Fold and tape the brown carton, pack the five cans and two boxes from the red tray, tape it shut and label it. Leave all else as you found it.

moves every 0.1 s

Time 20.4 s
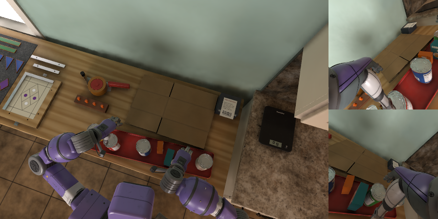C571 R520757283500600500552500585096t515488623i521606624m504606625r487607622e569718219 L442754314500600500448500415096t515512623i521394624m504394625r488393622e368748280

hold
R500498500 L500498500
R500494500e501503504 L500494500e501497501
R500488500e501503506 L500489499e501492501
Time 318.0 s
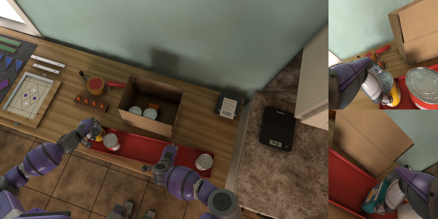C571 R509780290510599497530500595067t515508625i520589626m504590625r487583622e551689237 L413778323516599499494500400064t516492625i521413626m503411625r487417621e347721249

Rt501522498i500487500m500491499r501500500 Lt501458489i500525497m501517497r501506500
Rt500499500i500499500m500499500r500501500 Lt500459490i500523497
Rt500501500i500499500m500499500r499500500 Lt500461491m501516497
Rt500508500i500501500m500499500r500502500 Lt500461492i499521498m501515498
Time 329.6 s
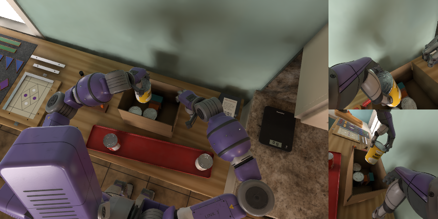C571 R527718331505600499449503586084t515497624i521596626m504596625r487597622e567666244 L483713356513599492472496404064t515493624i521414625m504412626r488418621e405701328

R533483470501519503500 L557498495502485499500e553478497
R532485472501518503500 L553501495502485499500e545469496
R525488478501514502500 L542511498503488499500i498522498r502506499e533474496
R515493486500509501500 L528526500502492499500e521493495
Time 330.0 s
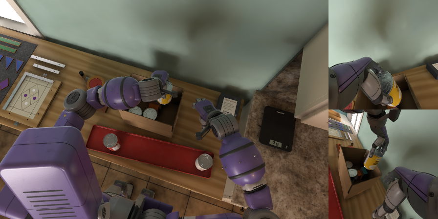C571 R540712320500600500473500596084t515497624i521596626m504596625r487597622e570668227 L505715354515599498493499400064t515493624i521414625m504412626r488418621e425692327

R507495494 L514539502e508511496
R501497498500501500500 L506546502t502458490i498523497m500516497e500522496
L502551501t502457490e497526496
L503549501e499524494
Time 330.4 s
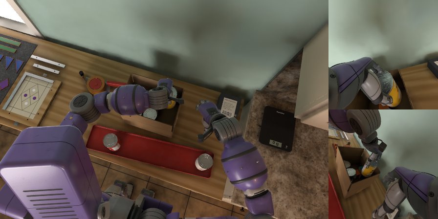C571 R542711318500600500476500597084t515497624i521596626m504596625r487597622e571669224 L510733355515599499496499400064t515493624i520414626m503412625r488417621e427699325

L505544502e502521493
L507542502e506519492
L505541501e505518492
R500500500 L502539500e503518492
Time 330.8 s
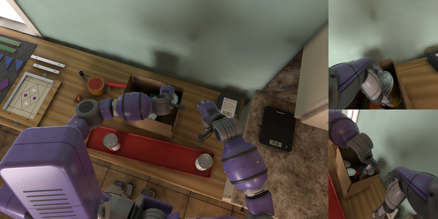C571 R542711318500600500476500597084t515497624i521596626m504596625r487597622e570669224 L512752355515599499496499400064t515493624i520414626m503412625r488417621e428708321

R500500500 L500539500e501518492
L500540500e502517492
L500536500e503515493
L500531499e503513493
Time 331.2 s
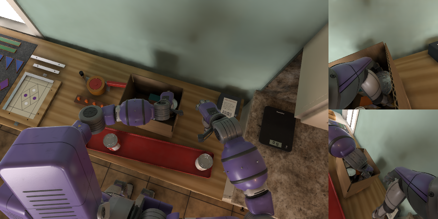C571 R542711318500600500476500597084t515497624i521596626m504596625r487597622e571669224 L512769356515599499496499400064t515493624i520414626m503412625r488417621e429715318

L499523499e503510494
L499517500e502507495
L500508500e502503497
Le501501499
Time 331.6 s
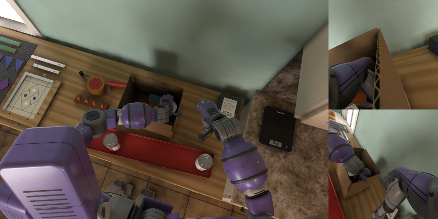C571 R542711318500600500476500597084t515497624i521596626m504596625r487597622e570669224 L512777355516599499496500400064t516493624i520414626m503412625r488418621e430718316

L500500500
Lt500457490i500523497
L500501500t500467495i500517499m501512499r501504500
Lt500489500i500506500m500504500r500501500
Lt500501500i499499500m500499500r500499500
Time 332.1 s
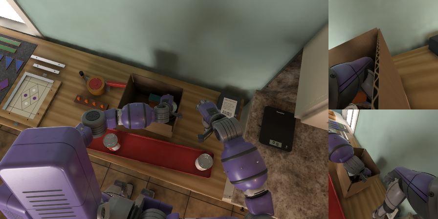C571 R542711318500600500476500597084t515497624i521596626m504596625r487597622e570669224 L512777356516599499496500400065t515494624i521414626m504412625r488417621e430718316

Lt500501500i499498500m500499500r500499500
Lt500501500i499498500m500498500r500498500
Lt500501500i500498500m500498500r500497500
Lt500505499i500495500m500494500r500493500
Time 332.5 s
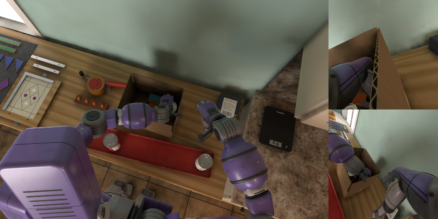C571 R542711318500600500476500597084t515497624i521596626m504596625r487597622e571669224 L512778355515599499496500400071t515496624i520411626m503409625r488414621e430718316

Lt500509500i500490500m500490500r500489500
Lt500507500i501492500m500493500
Lt500502501i501497500m501498500r500495500
Lt500499500i501503500m501503500
Lt500498500
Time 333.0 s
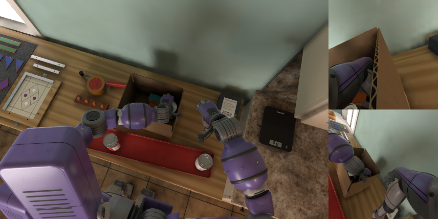C571 R542711318500600500476500597084t515497624i521596626m504596625r487597622e570669224 L512777355515599499496500400084t515503625i521404626m504403626r488404621e430718316

hold
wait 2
Rt500497500i500503500m500503500r500503500 L499483500
Rt500496500i500504500m500504500r500504500 L498465500
Rm500504500 L497453500e493480513
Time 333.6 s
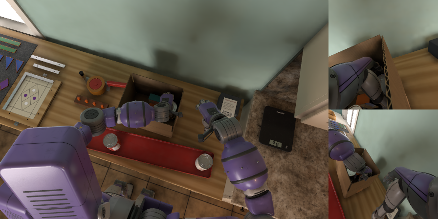C571 R542711318500600500476500597090t515494624i521599626m504599625r487600622e571669224 L512770355516599499496500400082t515502624i521405626m504404626r488404621e429716317

L495452498e493478513
L494447498e493477513
L493446498e494477512
R500501499 L493448497499501501500e495476511
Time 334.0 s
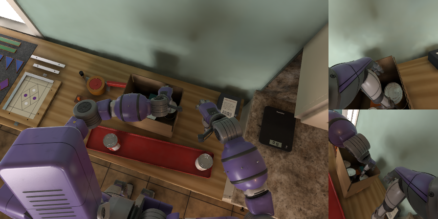C571 R542711318500600500476500597092t515493624i521601626m504601625r487601622e571669224 L510749355516599499496500400082t515502624i521405626m504404626r488404621e425707323

R501502497500501500500 L490450495498503501500
R503511490500502501500 L479465486496511504500
R504520483500503502500 L466482478493520506500
R505525479499504502500 L458491472491526507500
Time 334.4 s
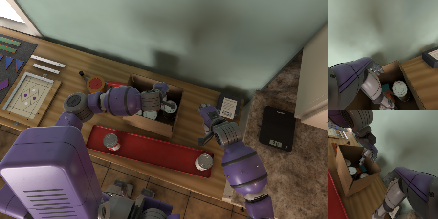C571 R543716315499600500479500598093t515493624i521601626m504601625r487601622e571672220 L501734349510599492481494402082t515502624i521405626m504404626r488404621e417700327

R506525478499505502500 L456494470491528506500
R506525478500505502500 L456496470492528505500e453498503
R506526478500505503500 L455497470492528504500
R506526478500504503500 L455498470493529503500
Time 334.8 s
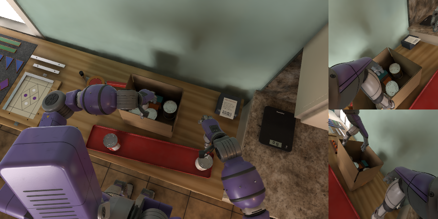C571 R545726305495600500486499599093t515493624i521601626m504601625r487601622e570679209 L482731336497598480445482418082t515502624i521405626m504404626r488404621e397700328

R506526478499504502500 L455501471493529501500
R506525478499505502500 L455504472494529500500
R506526477499505502500 L454507473494530499500
R506527477500505502500 L454511474495530497500
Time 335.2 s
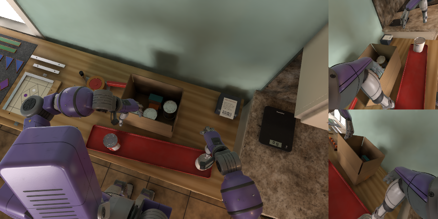C571 R548737296492600500493500600092t515493624i521601626m504601625r487601622e568685199 L463732324487596476417477450082t515502624i521405626m504404626r488404621e376702324

R506527476500505503500 L454516476495530495500
R506527476500505503500e489513475 L454522479496531494500
R506527477500504502500e489512477 L456527482496530493500e454501468
R507526478500504502500e489509481 L458534486496528491500
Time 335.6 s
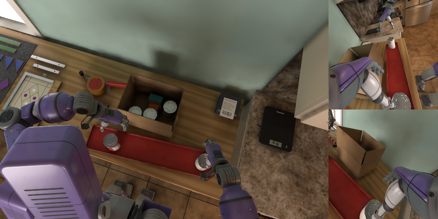C571 R550749286488599500499500600092t515493624i521601626m504601625r487601622e563690188 L443741315485596477402483492082t515502624i521405626m504404626r488404621e355704312

R507523479500504502500e490503482 L461536490498526490500
R506526479499504503500e492499486 L463544493498525490500
R505521482500504502500 L468541496499523490500
R503513489 L480527499499514493500
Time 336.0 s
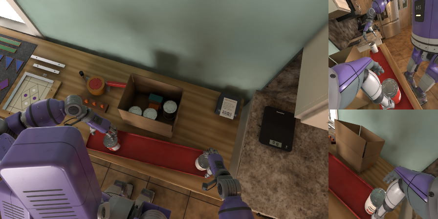C571 R552759277485599501505500600092t515493624i521601626m504601625r487601622e560690181 L428757311492597479404498527082t515502624i521405626m504404626r488404621e344704300

R501505496 L493510500
hold
R501500500 L501500500
R500502501 L502502499t500503500i500497500m500497500r500497500
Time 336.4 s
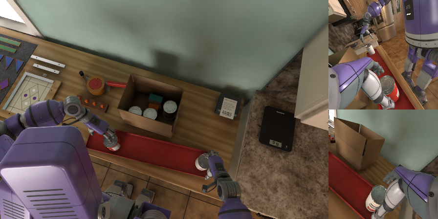C571 R553760276485599501506500600092t515493624i521600626m504601625r487601622e559690181 L427760311493597478405500531082t515502624i521405626m504404626r488404621e343704299

R501514507e510492516 L508514497t500505500i500494500m500495500r500494500
R502527513e517489528 L514527495r500495500
R502532513e517491533 L514532494
R502528510e513495528 L510528496
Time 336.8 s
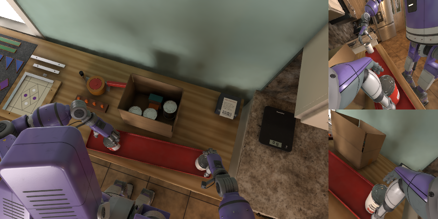C571 R553769280485599501506500600092t515493624i521601626m504601625r487601622e564687190 L431769310493597478405500531092t515507624i521399626m504400626r488399621e347710301

R500526504e510497524 L505526497
R499522501 L501522499
R499513500 L500514500
R500505500 L500506500
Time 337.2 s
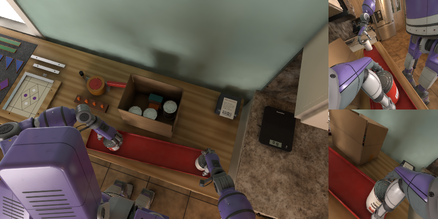C571 R553778282485599501506500600092t515493624i521601626m504601625r487601622e567686198 L432778309493597478405500531092t515507624i521399626m504399626r488399621e349714300

hold
hold
Rt500506500i500495500m500495500r500495500 Lt500494500i500505500m500505500r500506500
Rt500512500i501500500m500489500r500489500 Lt500488500i500511500m500511500r500512500
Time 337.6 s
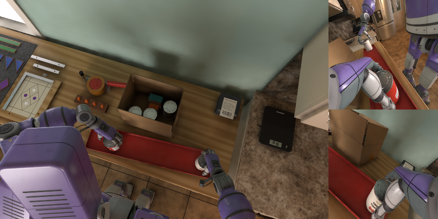C571 R553778282485599501506500600087t515497625i521598626m504598625r487598622e567686198 L432778309493597479405500531086t516503625i521403626m504402626r488402621e349714300

Rt500512500i500501500m500488500r500488500 Lt500488500i500511500m500511500r500512500
Rt500511500m500501500r500488500 Lt499489500i500510500m500512500r500512500
Rt500503500i500499500m500501500r500499500 Lt499497500i500499500m500499500r500503500
Rt501511500i500491501m500496500r500503500 Lt500488500i499504500m500501499
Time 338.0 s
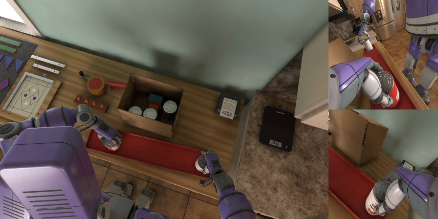C571 R553778281485599501506500600075t515507625i521599626m504595626r487588622e567686198 L432778309493597479405500531069t515494624i521410626m504409626r488414621e349714300

Rt502527497i499481502m500488499r500503500 Lt502469497i499514500m500506499
Rt503543489i499473500m500484498 Lt504454489i499525498m500514498
Rt503543488i499476500m500483498 Lt503456489i499526498
Rt503544486i500475498m501480497r500498500 Lt503455487i499529496m500519498r500503500
Rt503544486i500474498r500497500 Li499530496r500508500
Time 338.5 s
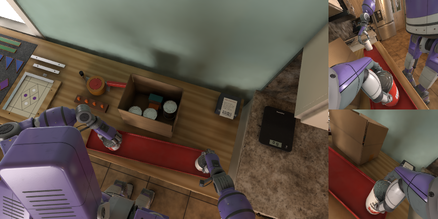C571 R553778281485599501506500600064t516513625i521592626m504593625r487589622e567686198 L432778309493597479405500531064t516489625i521411626m503409625r487413621e349714300

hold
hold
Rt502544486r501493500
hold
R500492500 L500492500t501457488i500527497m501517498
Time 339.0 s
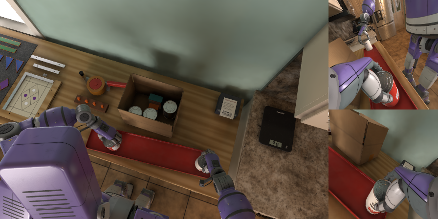C571 R553778281485599501506500600064t516512625i522591626m504592625r487587622e568686198 L432778309493597479405500531064t516490625i521412626m503410625r487415622e349714300

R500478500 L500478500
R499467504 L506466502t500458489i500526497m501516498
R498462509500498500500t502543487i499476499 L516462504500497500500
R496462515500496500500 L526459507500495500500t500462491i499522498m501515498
